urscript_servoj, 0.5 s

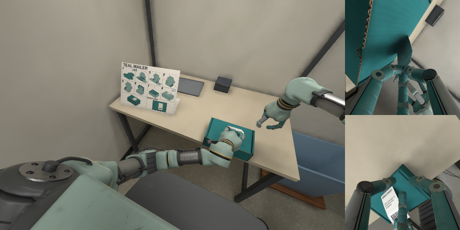R joints 88 25 -99 60 115 -85 -133, 666 -203 170, 15 4 -99, -96 -23 -16, 30, tips 0 -23 147, 20 12 147, -20 12 147. L joints 33 5 -62 100 3 -79 -36, 574 -89 141, 88 -26 -40, 42 83 37, 0, tips 0 8 146, 7 -3 147, -5 -1 146. Torso joints 422. Base. Camera 99 32 677, 62 29 -73, 42 -91 0
servoj([1.5410, 0.4363, -1.7351, 1.0514, 2.0059, -1.4892, -2.3140]) # right
rq_move(201) # right
set_thumb([0.000, -0.023, 0.147]) # right
set_index([0.020, 0.012, 0.147]) # right
set_middle([-0.020, 0.012, 0.147]) # right
servoj([0.5795, 0.0856, -1.0854, 1.7488, 0.0553, -1.3848, -0.6343]) # left
rq_move(255) # left
set_thumb([0.000, 0.008, 0.146]) # left
set_index([0.007, -0.003, 0.147]) # left
set_middle([-0.005, -0.001, 0.146]) # left
set_torso([0.422])
set_base([0.000, 0.000, 0.0000])

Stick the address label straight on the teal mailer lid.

servoj([1.4606, 0.2282, -1.7544, 0.9819, 1.9151, -1.4184, -2.1809]) # right
set_thumb([0.000, -0.023, 0.146]) # right
servoj([0.5609, 0.0850, -1.0828, 1.7146, 0.0898, -1.3702, -0.6336]) # left
set_thumb([0.000, -0.003, 0.140]) # left
set_index([-0.009, 0.005, 0.137]) # left
set_middle([0.009, 0.005, 0.137]) # left
set_base([0.000, 0.000, 0.0001])
